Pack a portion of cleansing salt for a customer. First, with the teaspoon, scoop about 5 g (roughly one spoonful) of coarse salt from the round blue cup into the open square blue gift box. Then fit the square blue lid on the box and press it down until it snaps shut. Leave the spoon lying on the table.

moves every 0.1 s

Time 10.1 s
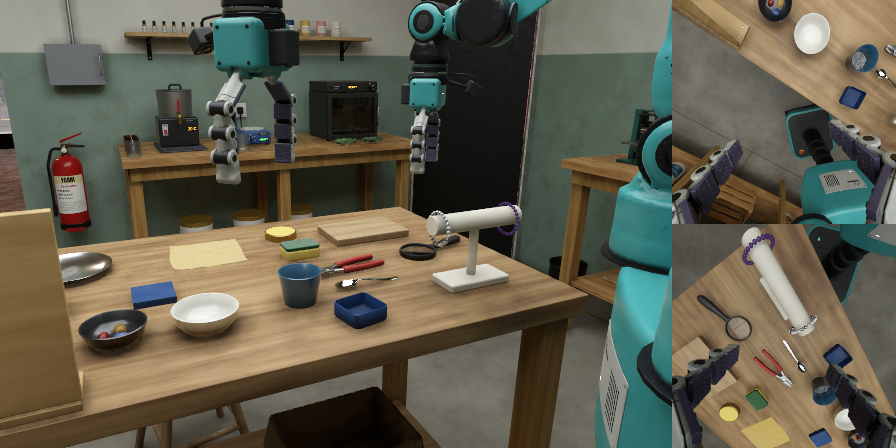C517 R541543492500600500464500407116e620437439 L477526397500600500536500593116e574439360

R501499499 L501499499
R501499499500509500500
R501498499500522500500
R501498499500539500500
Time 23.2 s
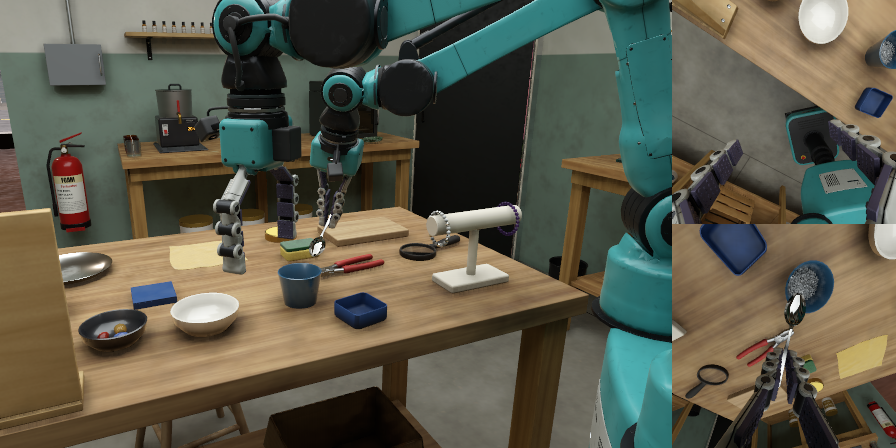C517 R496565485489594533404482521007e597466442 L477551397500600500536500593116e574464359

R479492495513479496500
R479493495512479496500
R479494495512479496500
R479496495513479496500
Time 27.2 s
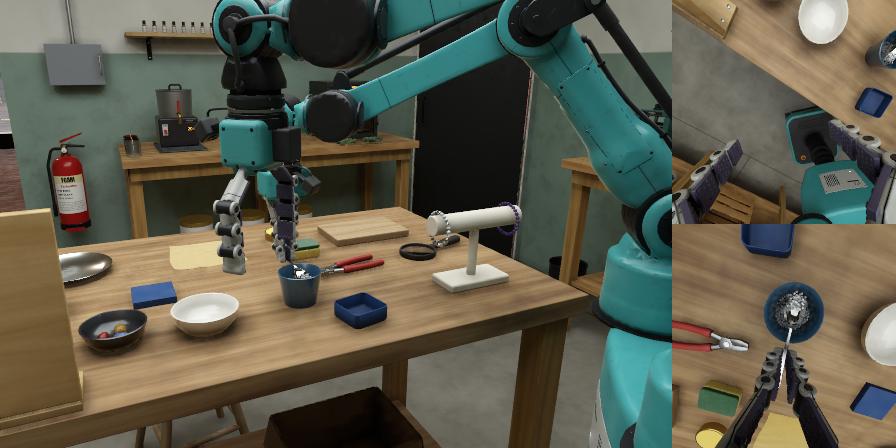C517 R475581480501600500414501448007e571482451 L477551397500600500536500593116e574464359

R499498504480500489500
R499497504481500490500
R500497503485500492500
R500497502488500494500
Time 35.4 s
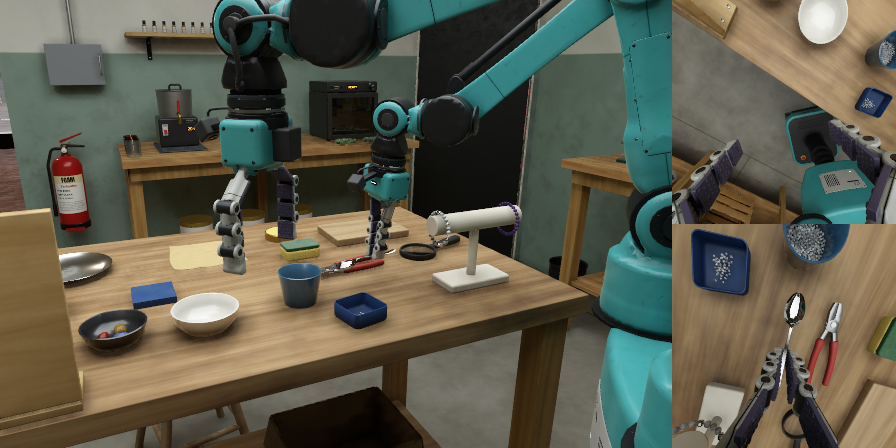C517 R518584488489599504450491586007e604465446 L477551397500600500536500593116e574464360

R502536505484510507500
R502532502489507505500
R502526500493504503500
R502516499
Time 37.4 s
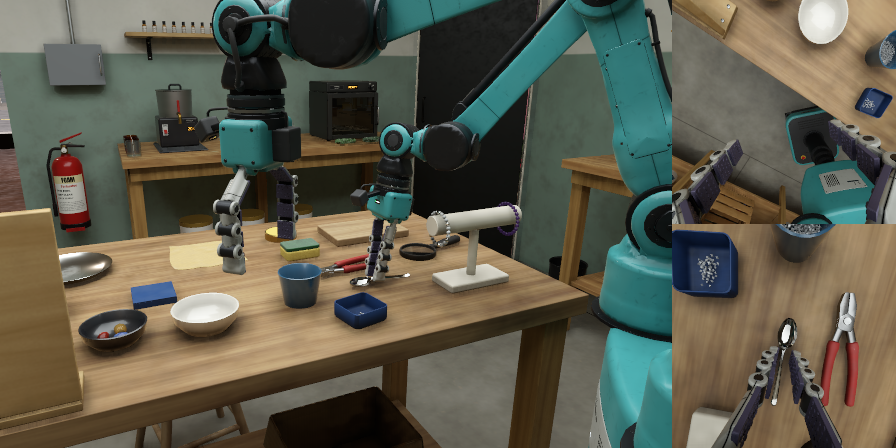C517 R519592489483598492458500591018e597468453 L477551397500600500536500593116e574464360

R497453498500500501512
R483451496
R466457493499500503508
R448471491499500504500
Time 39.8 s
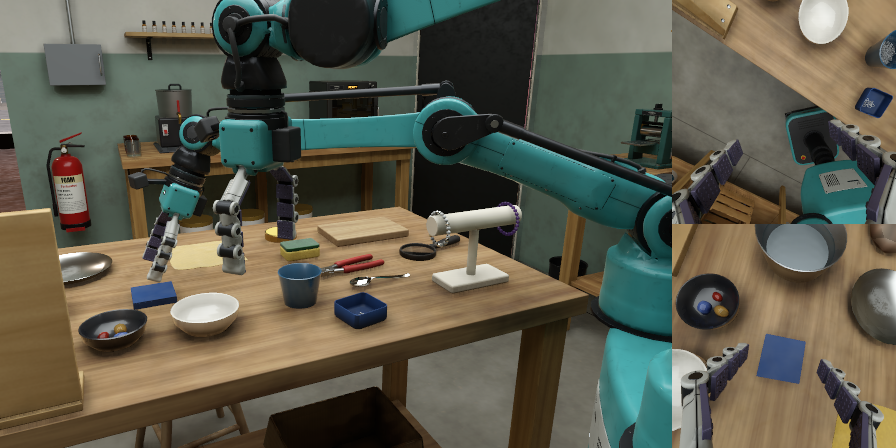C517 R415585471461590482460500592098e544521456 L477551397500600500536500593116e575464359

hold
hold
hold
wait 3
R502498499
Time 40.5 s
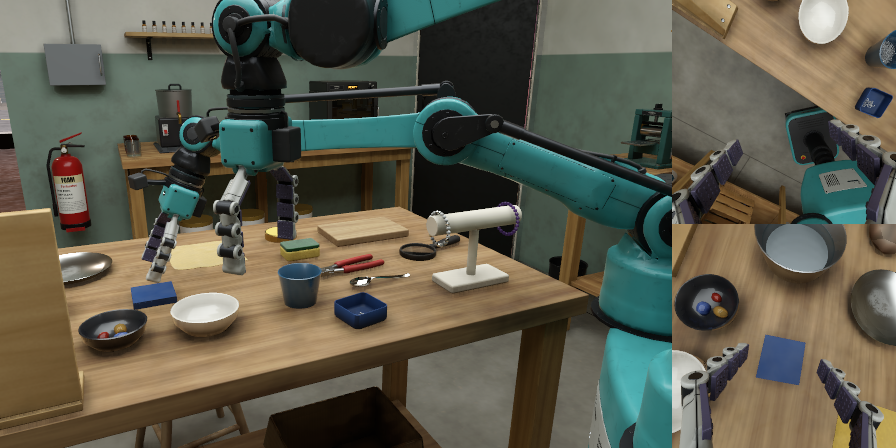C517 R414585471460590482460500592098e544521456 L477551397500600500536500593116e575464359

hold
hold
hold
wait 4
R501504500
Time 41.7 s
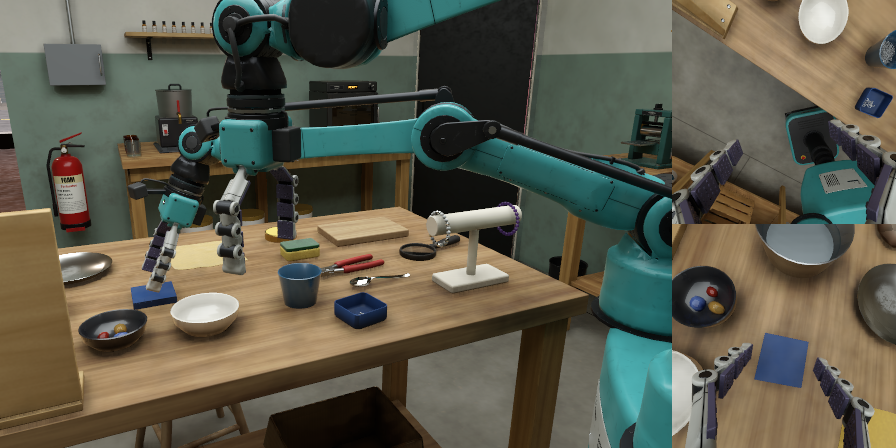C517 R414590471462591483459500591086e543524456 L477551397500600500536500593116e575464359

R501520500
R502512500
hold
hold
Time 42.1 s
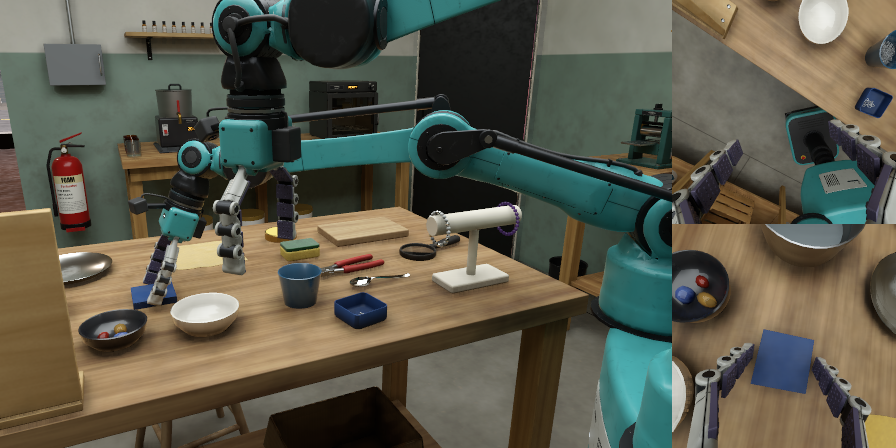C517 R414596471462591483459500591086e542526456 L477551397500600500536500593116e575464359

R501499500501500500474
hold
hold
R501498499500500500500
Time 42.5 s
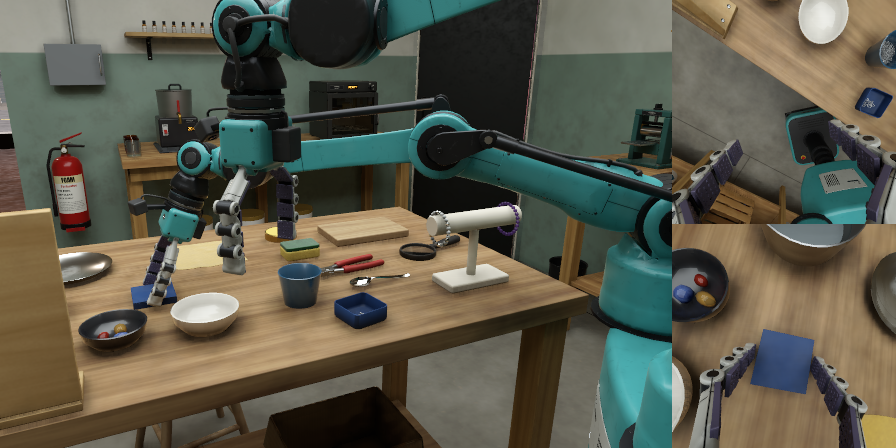C517 R414596471462591484459499591074e542526456 L477551397500600500536500593116e575464359

hold
hold
R502499500
hold
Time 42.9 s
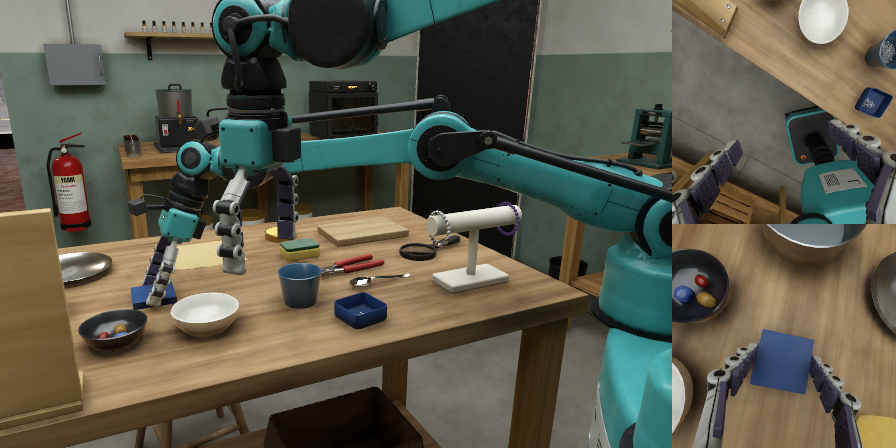C517 R414596471462591483459500591074e542526456 L477551397500600500536500593116e575464359

hold
hold
R501490500
R501480500
R501463500
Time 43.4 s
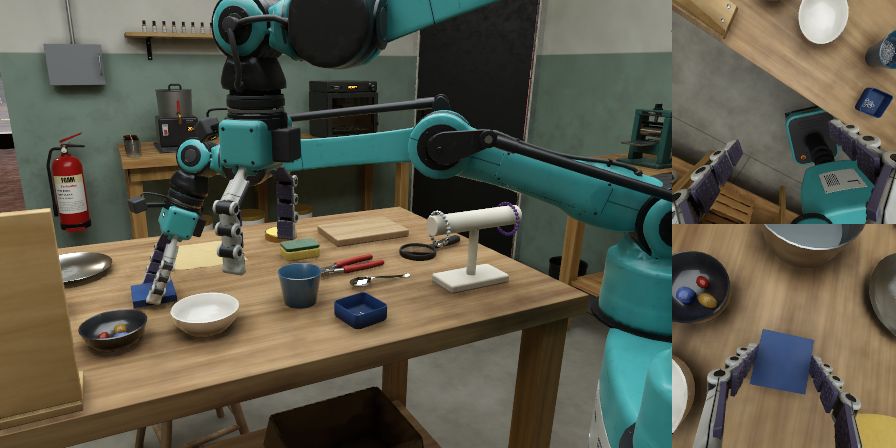C517 R414594471463591483459500591074e542526456 L477551397500600500536500593116e575464359

R503450499
R511442498
R521443496499499501500
R537458494499498501500
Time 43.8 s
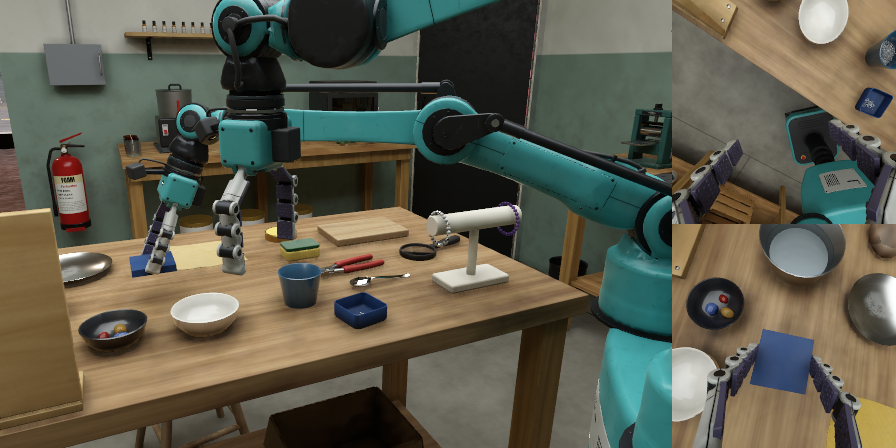C517 R416578470463591483459500591074e545517455 L477551397500600500536500593116e575464359

R552476492499497500500
R565490490499496500500
R572496488498496499500
R576498487498495499500
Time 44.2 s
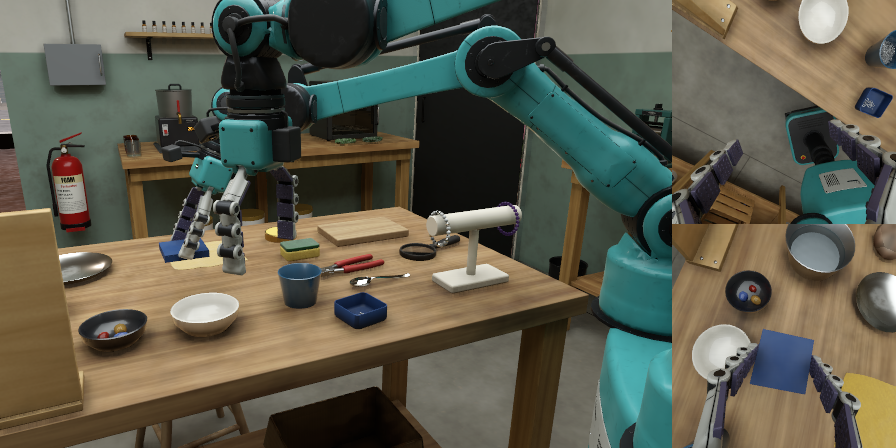C517 R434572468462590481456500590074e560493453 L477551397500600500536500593116e575464359

R577498487498495499500
R576499488498495499500
R576499487498495499500
R576499488498495499500
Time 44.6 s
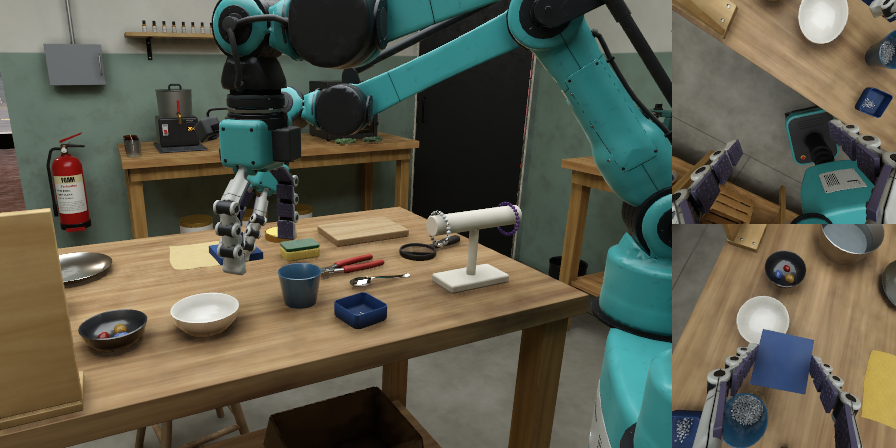C517 R458572464463590478451501587074e577477450 L477551397500600500536500593116e574464359

R576499487498495499500
R576499488498495499500
R575501487498495499500
R573507488498496500500
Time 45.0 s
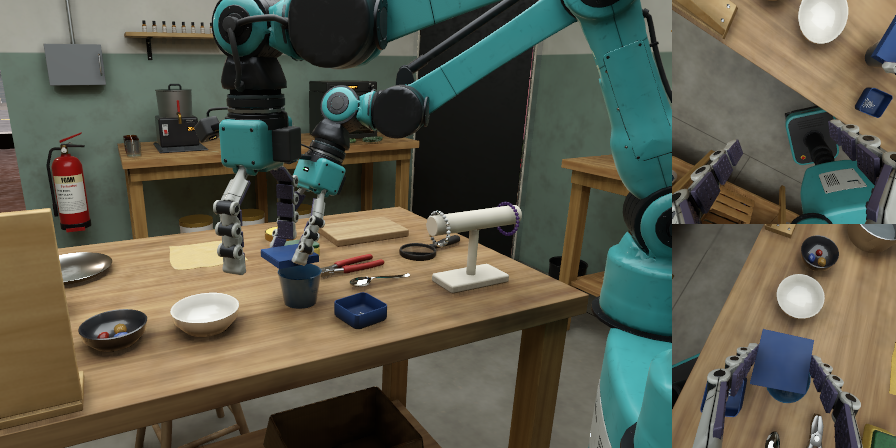C517 R482572460464589474447503585074e593468446 L477551397500600500536500593116e574464360

R571516488498496500500
R566524489499496499500
R560529490499496499500
R548527492499497499500
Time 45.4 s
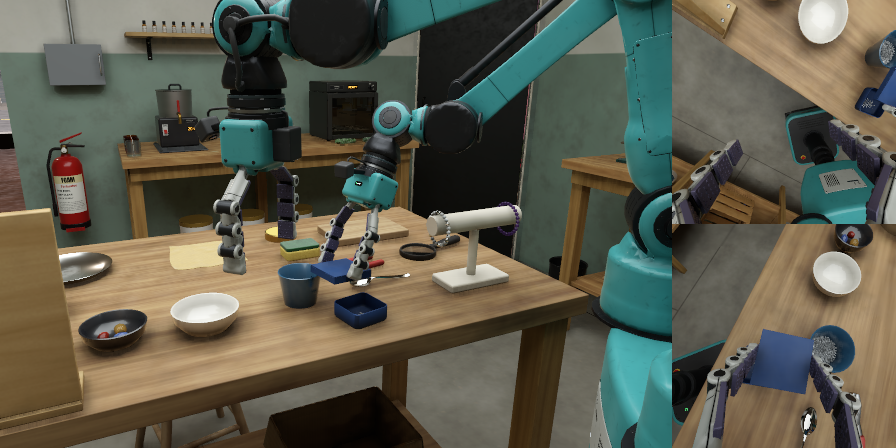C517 R503579456464589471443504582074e604465444 L477551397500600500536500593116e574464360

R537522494499498499500
R523513496
R512506498500499499500
hold
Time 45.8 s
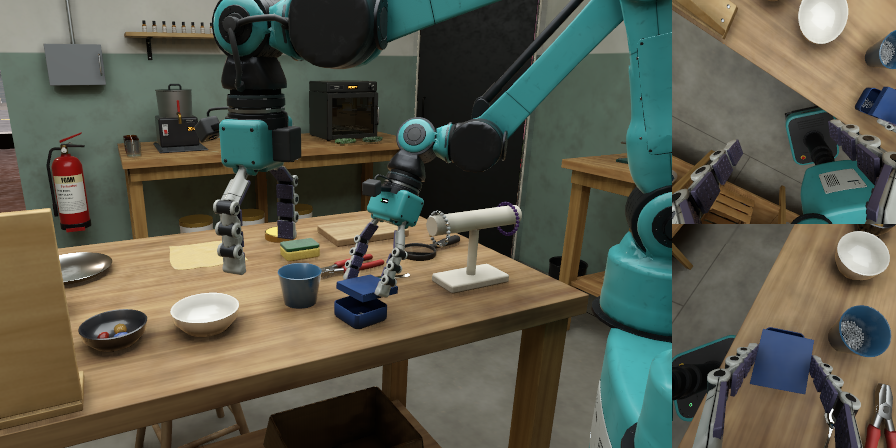C517 R513585455465589470442505581074e606464444 L477551397500600500536500593116e574464360

hold
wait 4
R500499499
hold
hold
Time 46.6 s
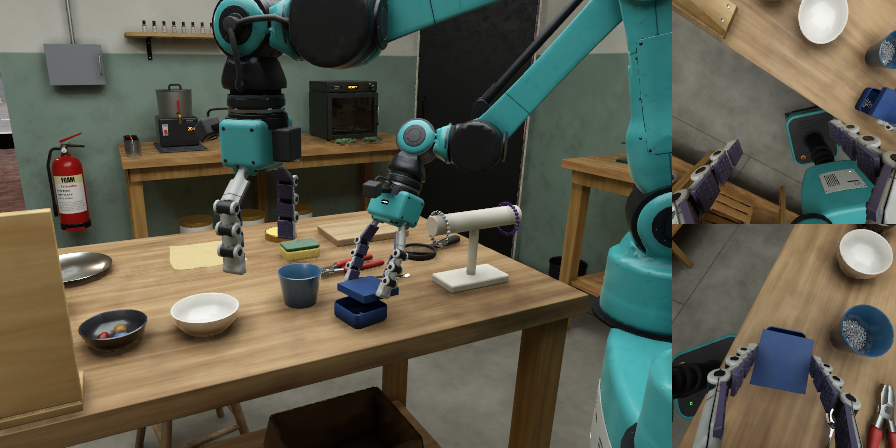C517 R513585455466589470442505581074e605464444 L477551397500600500536500593116e574464360

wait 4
R499501499
R497503497
R496505496
R495506495
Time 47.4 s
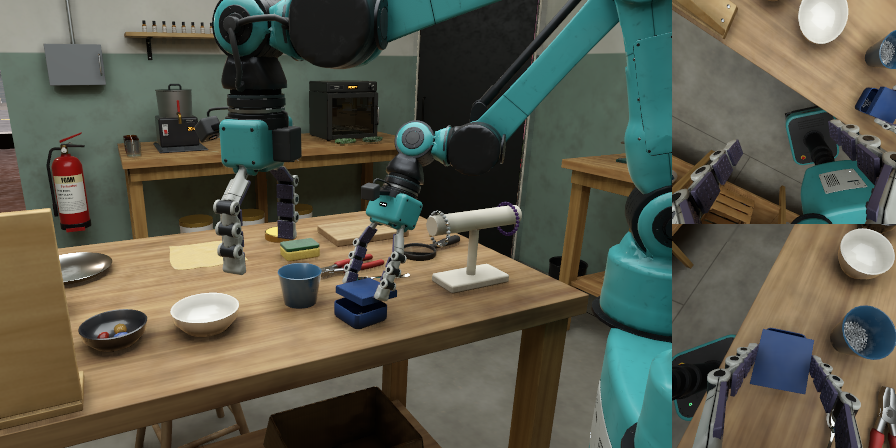C517 R512586454466589470442505581074e604465444 L477551397500600500536500593116e574464360

R495506495
R495506495
R496504494
R498501493
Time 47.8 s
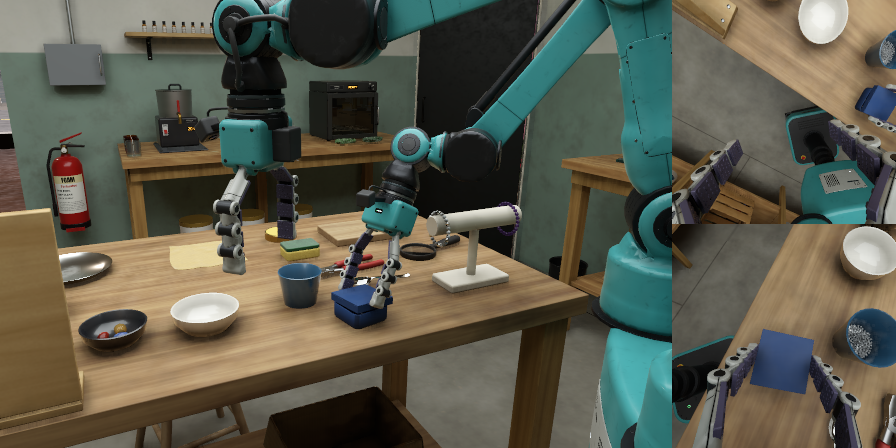C517 R510589452466589470442505581074e601466445 L477551397500600500536500593116e574464360

R499500493
R500501495
R500503497
R501504498
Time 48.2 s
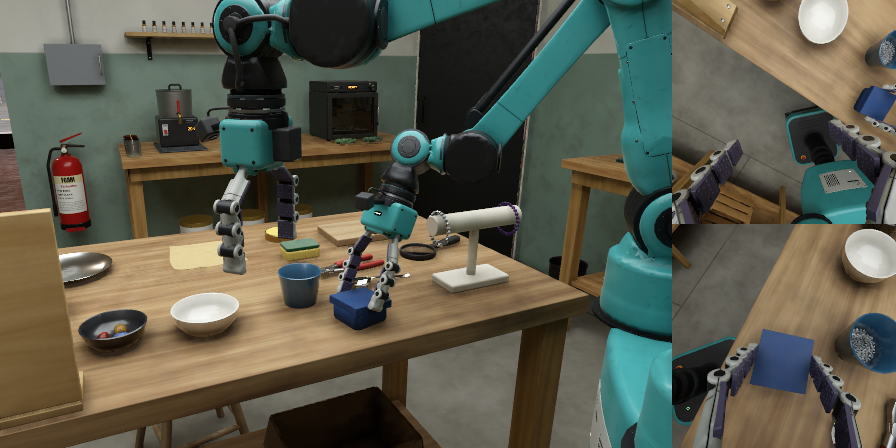C517 R509589451465589470442504581074e600466445 L477551397500600500536500593116e574464360

R501505498502500499500
R501505498504500498500
R501506498505499497500
R501507498505499496500
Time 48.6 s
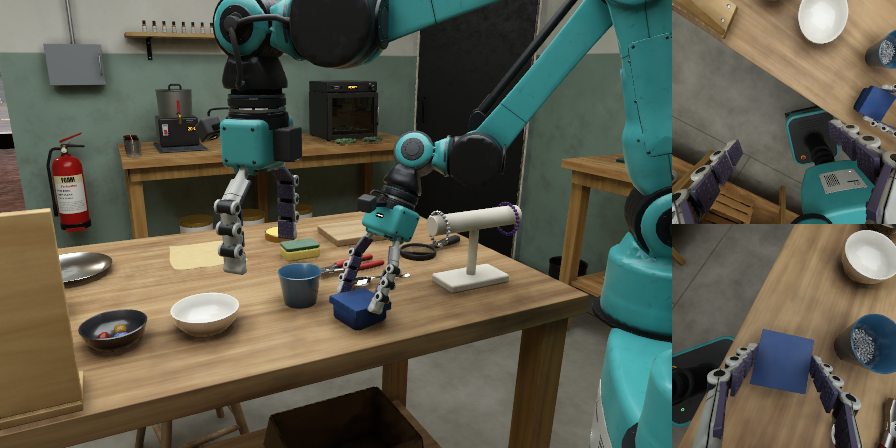C517 R509590450463589473442501581074e601466444 L477551397500600500536500593116e574464360

R500509498504499496500
R499509499
R500508499
R500508499500500501500
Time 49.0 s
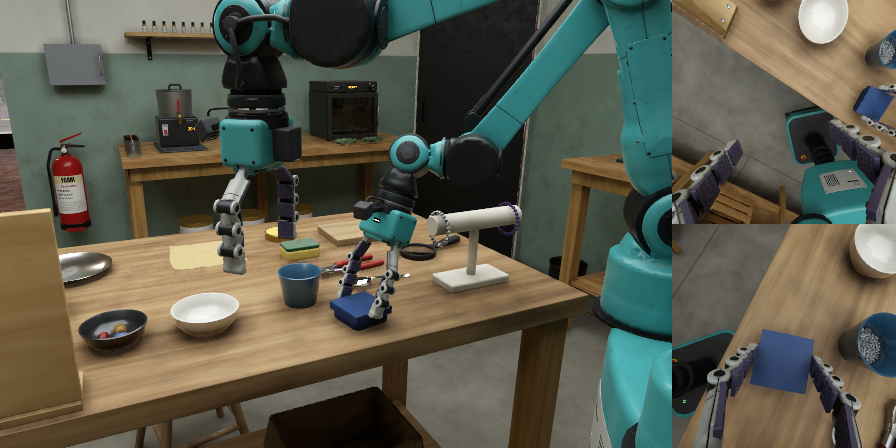C517 R509592450467591476441500581074e599466444 L477551397500600500536500593116e574464360

hold
hold
hold
R500503499
R500497499
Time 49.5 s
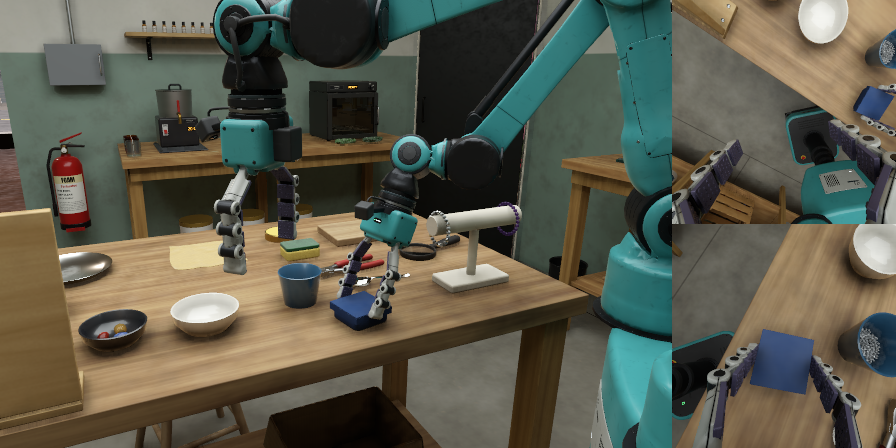C517 R509592450466591476441500581074e599466444 L477551397500600500536500593116e574464360

R500494499
R500492499
R501492499
hold
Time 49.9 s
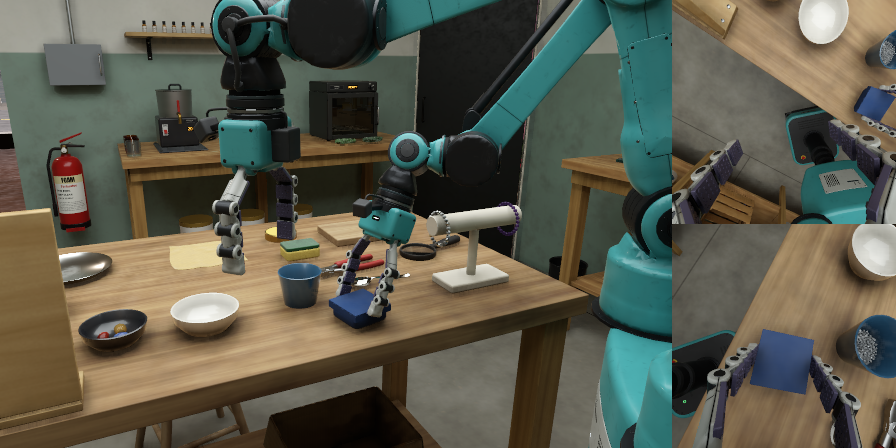C517 R509590450467591476441500581074e601466443 L477551397500600500536500593116e574464360

hold
hold
hold
R501502500
R501505500500500500518
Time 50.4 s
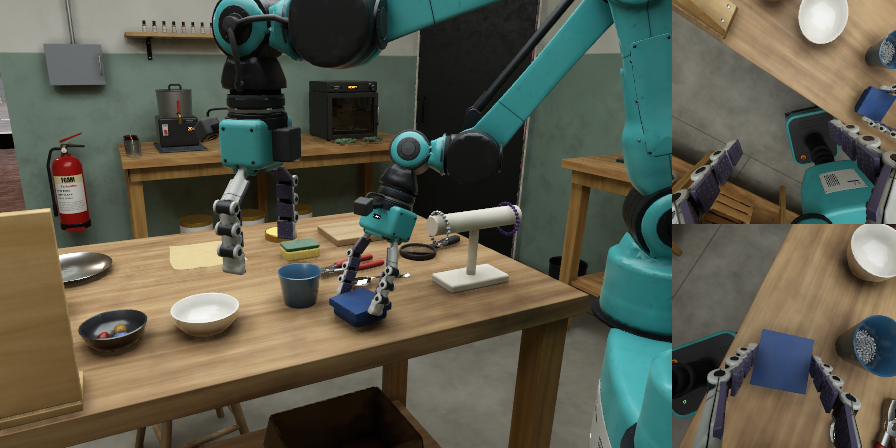C517 R509590450467591476441500581074e601465443 L477551397500600500536500593116e574464360

R501505500
R501503500
hold
R501498500500500500503
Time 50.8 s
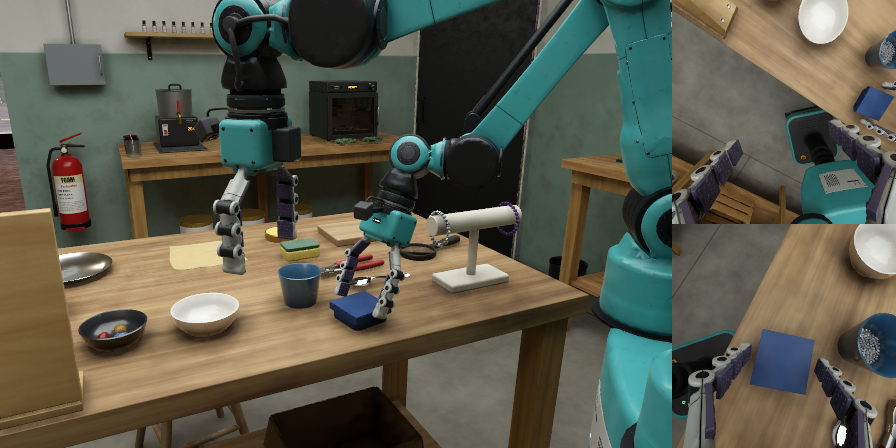C517 R509592450467591476441500581092e599466444 L477551397500600500536500593116e574464360

R501491500
R501483500500500500504
R501469500
R501457499
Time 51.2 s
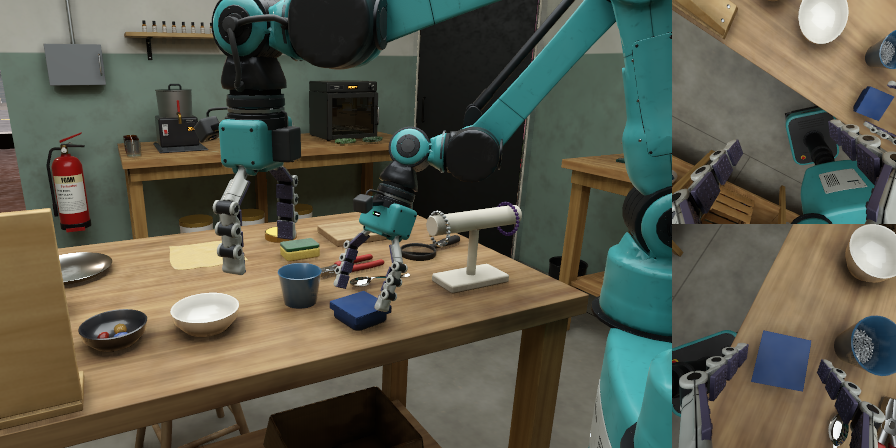C517 R509588450467591476441500581099e603465442 L477551397500600500536500593116e574464360

R501449499
R501448499
R501455499
R501465500
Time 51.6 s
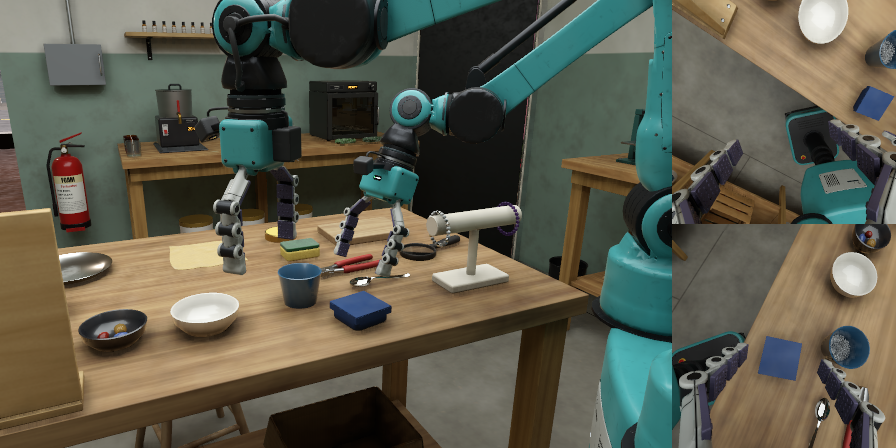C517 R509572450467591476441500581099e616462438 L477551397500600500536500593116e574464360

R501477500
hold
hold
hold
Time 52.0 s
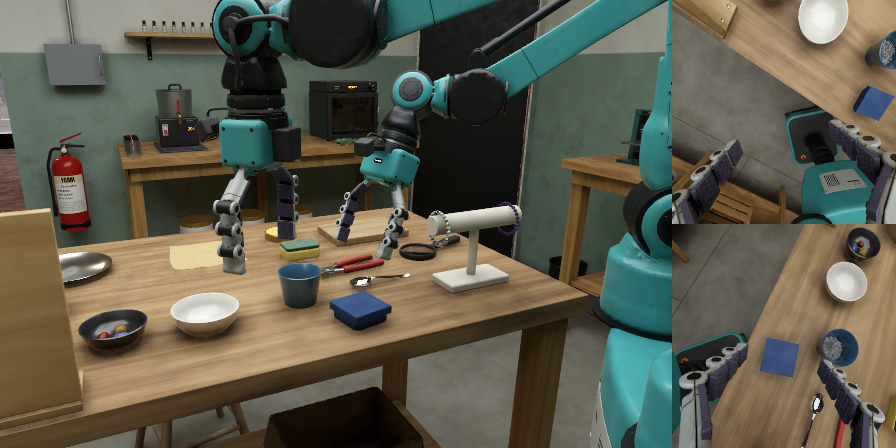C517 R509567450467591476441500581099e619462437 L477551397500600500536500593116e574464360

hold
hold
hold
hold
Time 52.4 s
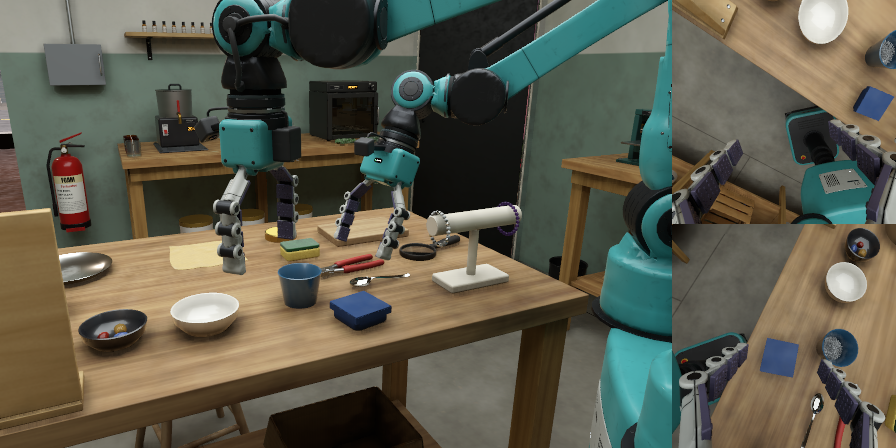C517 R509567450467591476441500581099e619462437 L477551397500600500536500593116e574464360

hold
hold
hold
hold
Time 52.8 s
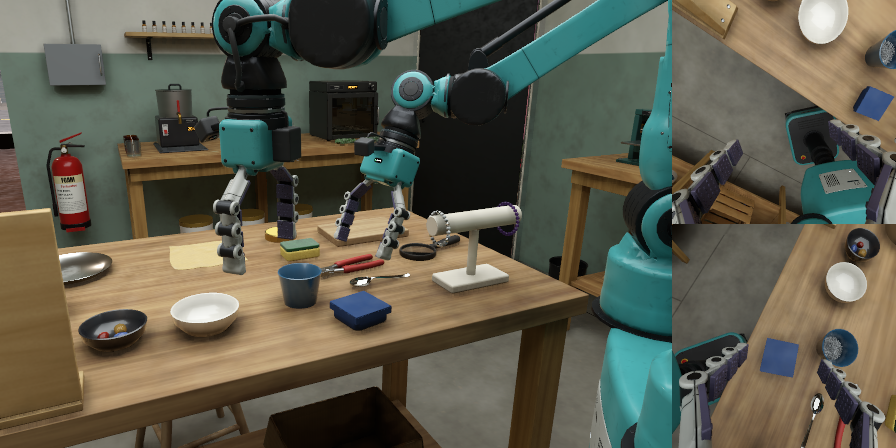C517 R509567450467591476441500581099e619462437 L477551397500600500536500593116e574464360

done
